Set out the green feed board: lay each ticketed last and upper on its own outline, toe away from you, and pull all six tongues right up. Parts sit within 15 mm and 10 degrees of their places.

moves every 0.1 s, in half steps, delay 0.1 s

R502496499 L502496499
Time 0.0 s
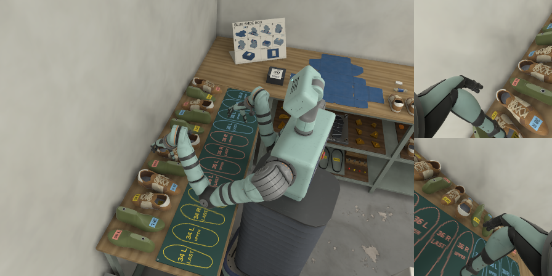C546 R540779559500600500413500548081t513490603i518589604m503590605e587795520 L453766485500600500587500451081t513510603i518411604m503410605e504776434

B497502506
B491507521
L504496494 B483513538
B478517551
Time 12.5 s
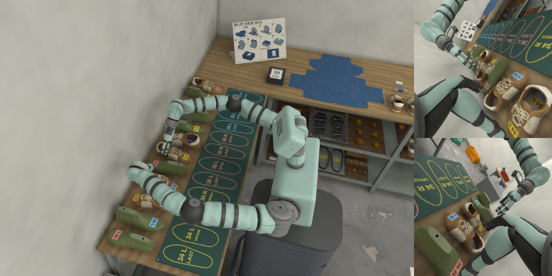C546 R452791518482598505473500404081t513489603i518589604m504589605e535748552 L433790468481598505474500403081t513510603i518411604m503410605e490742397

R506526500e491536510 L506528498e486538496
R504528499e491536510 L504528501e487538498
R502528499e490536508 L502528499e486538496
R502530499e491538510 L502530499e486538496
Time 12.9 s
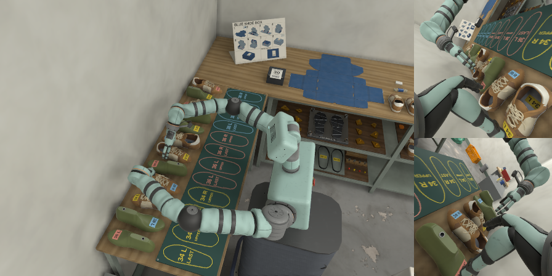C546 R452798518482598505473500404081t513489603i518589604m504589605e535756556 L434797468481598505474500403081t513510603i518411604m503410605e487749394

R504528499e489540512 L504528499e485538495
R504530499e490544514 L506530498e484544491
R506528498e490544514 L506530498e483546489
R506520498e490540514 L506518498e484542491
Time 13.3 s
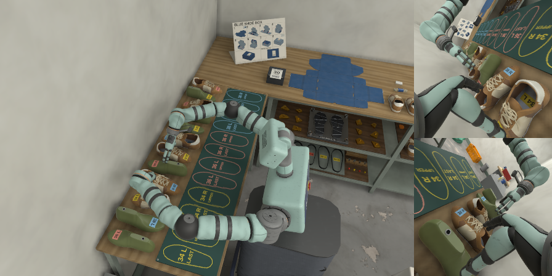C546 R452805518482598505473500404081t513489603i518589604m504589605e534764559 L434805468481598505474500403081t513510603i518411604m503410605e484757391

R506504500501500502500e493526509 L506502498e490528495
R506492498 L506492498501500502500
hold
L506498498
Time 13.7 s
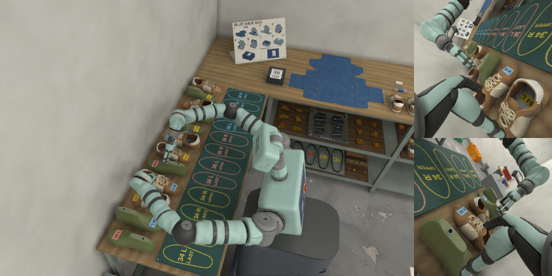C546 R452806518481598505473500404081t513489603i518589604m504589605e534769563 L434806467480598505474500403081t513510603i518411604m503410605e483762388

hold
hold
R496516501t500504501i500497501m500499500 L496516501
R491538505t500518504i500489503m500494501 L490538501499500498500
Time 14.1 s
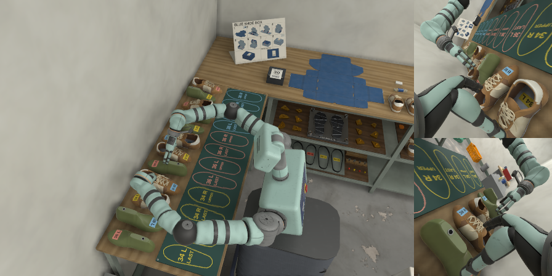C546 R453806517481598505473500404081t513489603i518589604m504589605e533769562 L434806467480598505474500403081t513510603i518411604m503410605e483762388

R489562506t500507502i500495502m500496500 L485560501
R489580504500498500500t500497500i500501500m500499500 L487580500
R494582502t500492498 L494582502502498499500
R500572500i500503499 L500572500
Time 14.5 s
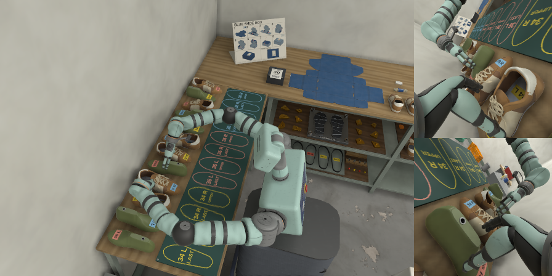C546 R450822519482598505474500403076t513496605i518585606m504586606e532776561 L431821468481598505475500403081t513510603i518411604m503410605e481770391

R504556501 L504554499
R504540501 L504538499
R504522499 L504522499
L504508499
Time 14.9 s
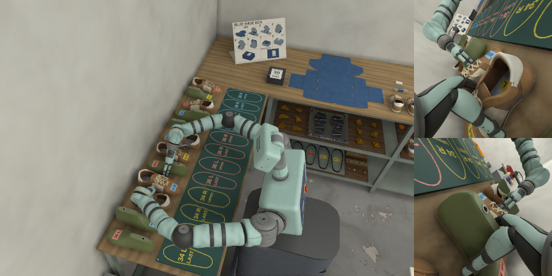C546 R450833519481598505474500403081t512492604i518584606m504586606e531783561 L431832468482598505475501403081t513510603i518411604m503410605e481777391

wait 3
R502498499
hold
R503498501 L503496501
hold
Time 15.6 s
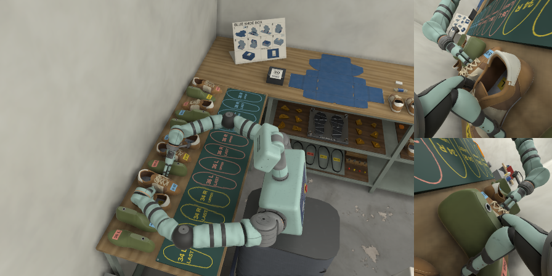C546 R450834519481598505474500403081t512492604i518584606m504586606e531784560 L431833468481598505475501403081t513510603i518411604m503410605e481778391

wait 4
L502498499
hold
hold
hold
Rt500507501i500498500m500495500 Lt500495501i500505501m500506500
R504498499t500513501i500492500m500490500 L506498498t500489501i500511501m500511500
Rt500512500i500492499m500489500 Lt500489501i500512501m500512500
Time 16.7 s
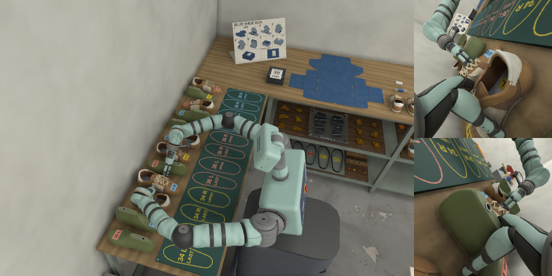C546 R450834519481598505474500403080t513492604i518584606m504586606e531784561 L431833468482598505475501403081t513510603i518411604m503411605e481778392

Rt500509499m500489499 Lt500488500i500511500m500512500
Rt500502500i500505499m500500499 L502496499t500498500i500499500m500499500
R502496499t500512500i500495501m500496499 Lt500493501i500500501m500499500
Rt501529497i499484501m500491499 Lt500491502i500503501m500501500
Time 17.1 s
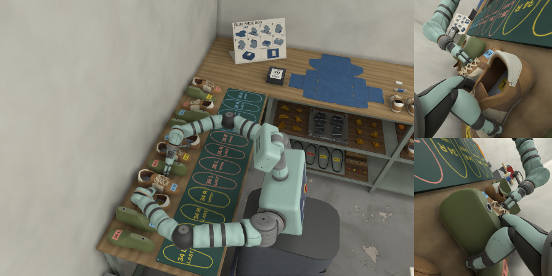C546 R450834519481598505474500403061t513503604i518576605m504577605e531784561 L431834468482598505475501403068t513502604i518422605m503421605e481778392

R504494499t502540492i499474499m500485499
R504486499 L504490499t500492501i500507500m500505500
R502470499t503539490i500474497m500482498 L504478499
R504440499 L504454499
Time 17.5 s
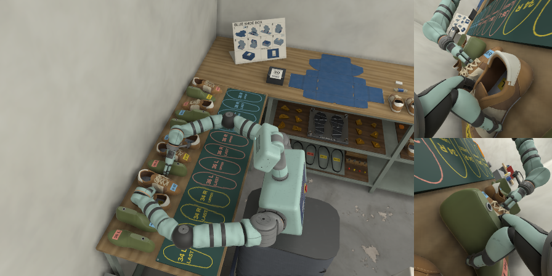C546 R450834519481598505474500403057t513506605i517575606m504577605e531784561 L431833468482598505475501403067t513500605i518421606m503419605e481777392

R508412499 L505432496i500504500m500503500
R523398505t502540489 L514416491
R540404511 L524414485
R561426523 L539426473500502500500
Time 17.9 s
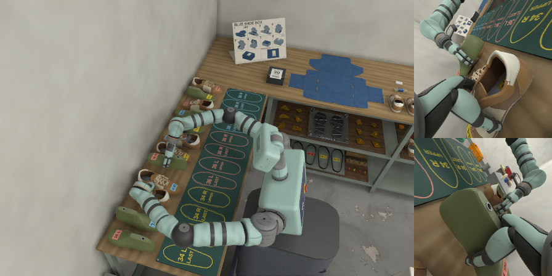C546 R450821519481598505474500403057t514506605i518575606m504576605e533775563 L431823468481598505475501403065t513499605i518423605m503421605e481770389

R581452533500502500500 L554442462
R594474537 L568464451
R598488538 L574480446
R598494538 L576492444500502500500i499504501m500503500
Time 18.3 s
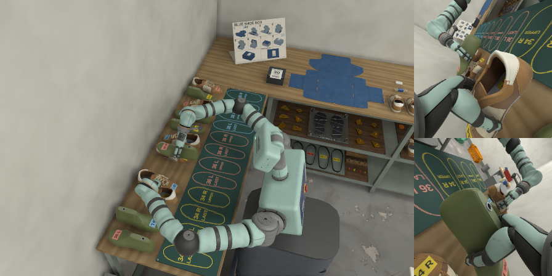C546 R464807525480598505473500404057t514506605i518575606m504576605e547769574 L440809461481598506474500403063t513498605i518423605m503422605e486762376

R598496538 L576496444
R597498540 L576498444499502498500
R599498540 L576500444
R598496538 L576500444499502498500
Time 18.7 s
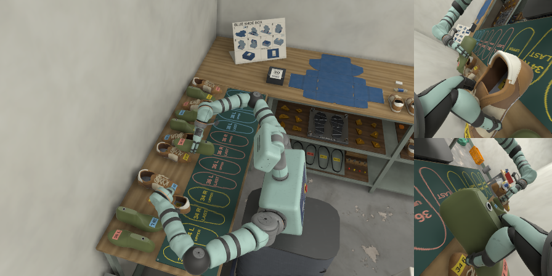C546 R488807535480598505473500404057t514506605i518575606m504576605e568766584 L458807448480598506474500404062t513498605i517424606m503422605e495760360

R598496538499502498500 L575498442t499494500
R598496538 L575498442
R596498538 L576498444499502498500
R592496538 L569498448i501504500
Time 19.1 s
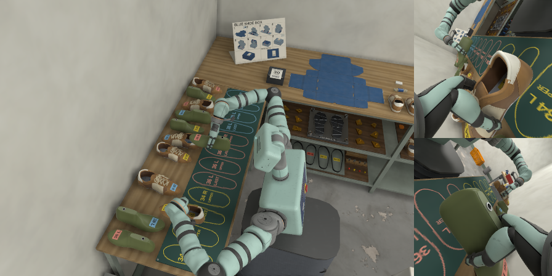C546 R506807542480598505472499404057t514506605i518575606m504576605e591760585 L472807437480598506473500404061t513497605i517424606m503423605e507758346

R581496533 L559498456
R564496524t501540490 L545500465t500495500
R544496516 L530500477
R523498511 L517498488
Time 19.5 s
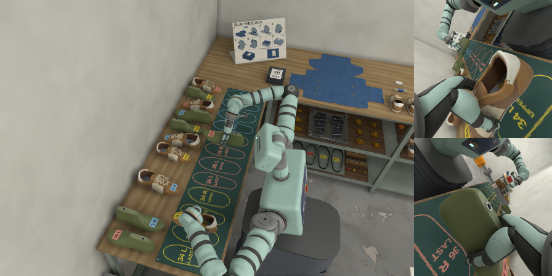C546 R526807550480598505472499404057t513506605i518575606m504576605e610752580 L487807426480598506472500404060t512497605i518425606m503423605e520756337

hold
R502494499 L501498497498502501500t501494500i499504500m500503500
hold
L502496499500500500500
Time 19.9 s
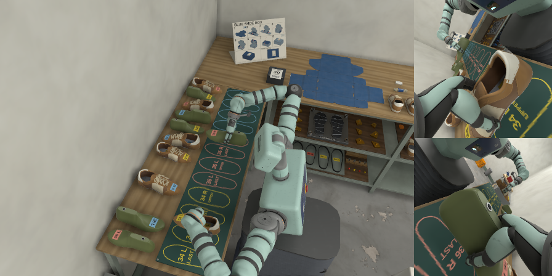C546 R529807551481598505472500404057t513506605i518575606m504576605e612751578 L489807424481598505472500404059t512496605i518425606m504423605e522756336

R504494499 Lt500494500i500505500m500503500
R504498499 L502500499
R502518499 L502518499t500494500
R502540499 L502538499
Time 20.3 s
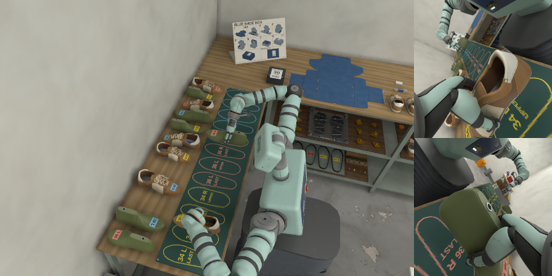C546 R529808551481598505472500404057t513506605i518575606m504576605e612751578 L489808424481598505472500404058t513496605i518426606m504424606e522756336

R502560499 L502558499
R502570499503500501500 L502568499
R502566499 L502562499
R501554497 L502552499503502501500
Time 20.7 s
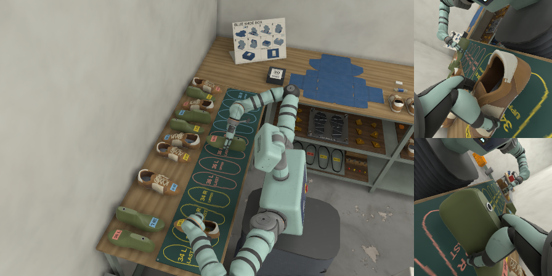C546 R529821552481598506472500404057t513506605i518575606m504576605e609753580 L489820425481598505472500404057t513495605i518426606m504425606e519759337

R503540497 L502538499t500493500i500505500m500503500e486506507
R504526499 L501524497500500500500
R504510499 L502510499
L504502499
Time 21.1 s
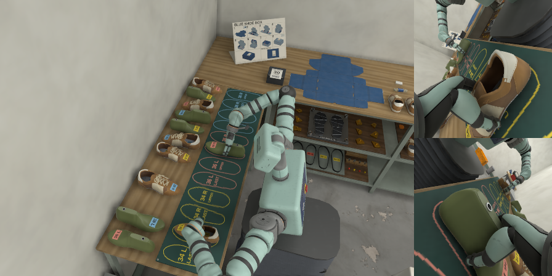C546 R529832552481598506472500404057t513506605i518575606m504577605e606756582 L489830425481598506471500404056t513495605i518427606m504425606e516761338

hold
hold
hold
hold
L499496498
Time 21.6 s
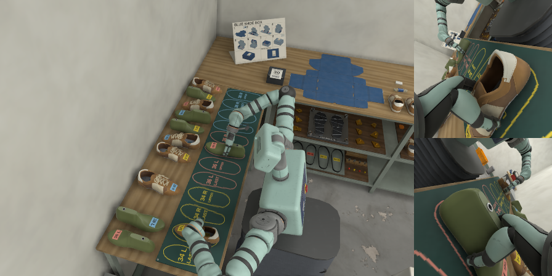C546 R529832552481598506472500404057t513506605i518575606m504577605e606756582 L489830425481598506471500404055t513494605i518427606m504426606e516761338

hold
L500498500
Lt500493500i500505500m500503500
hold
